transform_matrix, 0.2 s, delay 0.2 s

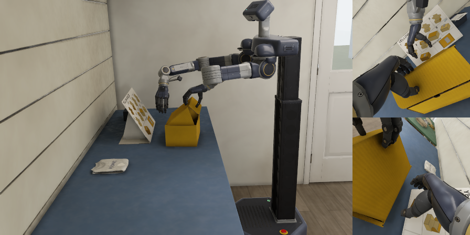R 608 -72 183, -2 -2 -100, 14 99 -3, 81, tips 15 -1 124, 21 95 126, 4 95 126, -13 95 121, -27 94 107. L 450 13 228, 29 -3 -96, -95 10 -29, 48, tips 15 -15 124, 22 -78 125, 4 -78 126, -12 -78 122, -28 -75 109. Base. Camera 497 1956 728, 2 -96 -29, -100 -1 -4
right matrix: -0.990 0.139 -0.015 0.608 0.140 0.990 -0.024 -0.072 0.012 -0.026 -1.000 0.183; gripper: 0.081; thumb: 0.015 -0.001 0.124; index: 0.021 0.095 0.126; middle: 0.004 0.095 0.126; ring: -0.013 0.095 0.121; little: -0.027 0.094 0.107
left matrix: -0.110 -0.952 0.287 0.450 -0.994 0.104 -0.034 0.013 0.002 -0.289 -0.957 0.228; gripper: 0.048; thumb: 0.015 -0.015 0.124; index: 0.022 -0.078 0.125; middle: 0.004 -0.078 0.126; ring: -0.012 -0.078 0.122; little: -0.028 -0.075 0.109
base: 0.000 0.000 0.000

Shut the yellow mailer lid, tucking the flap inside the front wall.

right matrix: -0.982 0.188 -0.031 0.625 0.187 0.982 0.006 -0.029 0.032 0.000 -0.999 0.150; gripper: 0.084; thumb: 0.015 -0.003 0.124; index: 0.021 0.097 0.126; middle: 0.004 0.097 0.125; ring: -0.012 0.097 0.121; little: -0.027 0.097 0.106
left matrix: -0.109 -0.951 0.289 0.450 -0.994 0.103 -0.033 0.014 0.002 -0.291 -0.957 0.227; gripper: 0.045; thumb: 0.015 -0.017 0.124; middle: 0.004 -0.077 0.126; little: -0.028 -0.074 0.109
